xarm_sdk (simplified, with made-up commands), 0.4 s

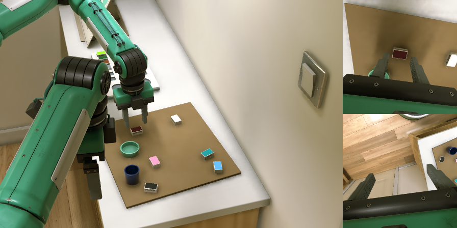R 438 -246 327, 0 0 -100, 0 100 0, 110. L 531 228 55, 1 1 -100, 97 23 1, 45. Camera 505 -909 974, 9 78 -62, 99 -13 -1
right.set_servo_cartesian([438.1, -245.9, 326.7, -180.0, -0.2, 180.0])
right.set_gripper_position(850)
left.set_servo_cartesian([531.5, 228.5, 55.4, 179.4, -0.2, 103.5])
left.set_gripper_position(348)

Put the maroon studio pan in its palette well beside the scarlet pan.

right.set_servo_cartesian([437.8, -245.2, 327.7, -179.9, -0.1, 180.0])
left.set_servo_cartesian([532.0, 228.2, 48.7, 179.3, 0.0, 103.5])
